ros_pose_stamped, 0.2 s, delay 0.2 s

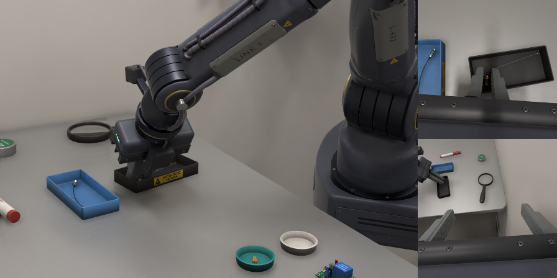R 380 -62 280, 54 56 -63, 72 -69 0, 110. L 420 349 18, 38 -39 -84, -72 -70 0, 13. Camera 45 1294 457, 25 -90 -35, -96 -28 3
right_pose: {position: {x: 0.3804, y: -0.0623, z: 0.2801}, orientation: {x: -0.829, y: -0.356, z: -0.397, w: 0.170}}
right_gripper: {position: 0.1100}
left_pose: {position: {x: 0.4201, y: 0.3489, z: 0.0181}, orientation: {x: 0.883, y: -0.372, z: 0.262, w: 0.113}}
left_gripper: {position: 0.0129}

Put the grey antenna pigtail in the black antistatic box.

right_pose: {position: {x: 0.3804, y: -0.0623, z: 0.2802}, orientation: {x: -0.829, y: -0.356, z: -0.397, w: 0.170}}
left_pose: {position: {x: 0.4153, y: 0.3534, z: 0.0480}, orientation: {x: 0.883, y: -0.372, z: 0.263, w: 0.112}}
